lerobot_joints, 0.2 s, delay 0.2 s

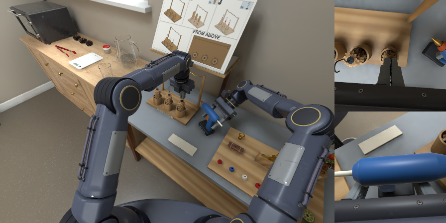R joints 21 55 24 62 1 88 -118, 533 -167 71, -34 65 -68, 88 47 1, 74. L joints -25 57 1 50 -18 71 -3, 627 -24 144, 17 -11 -98, -54 -84 0, 2. Torso joints 392. Base. Camera 53 6 650, 67 6 -74, 9 -100 0
{"right_j1.pos": 21.0, "right_j2.pos": 55.1, "right_j3.pos": 24.0, "right_j4.pos": 61.7, "right_j5.pos": 1.5, "right_j6.pos": 87.8, "right_j7.pos": -117.5, "right_grip.pos": 67, "left_j1.pos": -24.8, "left_j2.pos": 56.6, "left_j3.pos": 0.9, "left_j4.pos": 50.1, "left_j5.pos": -18.2, "left_j6.pos": 70.6, "left_j7.pos": -3.4, "left_grip.pos": 1, "t1.pos": 391.5, "forward.pos": 0.0, "left.pos": 0.0, "turn_left.pos": 0.0}

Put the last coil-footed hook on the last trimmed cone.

{"right_j1.pos": 21.0, "right_j2.pos": 55.0, "right_j3.pos": 24.0, "right_j4.pos": 61.8, "right_j5.pos": 1.5, "right_j6.pos": 87.8, "right_j7.pos": -117.5, "right_grip.pos": 67, "left_j1.pos": -24.8, "left_j2.pos": 56.6, "left_j3.pos": 0.9, "left_j4.pos": 49.9, "left_j5.pos": -18.2, "left_j6.pos": 70.8, "left_j7.pos": -3.5, "left_grip.pos": 27, "t1.pos": 391.5, "forward.pos": 0.0, "left.pos": 0.0, "turn_left.pos": 0.0}
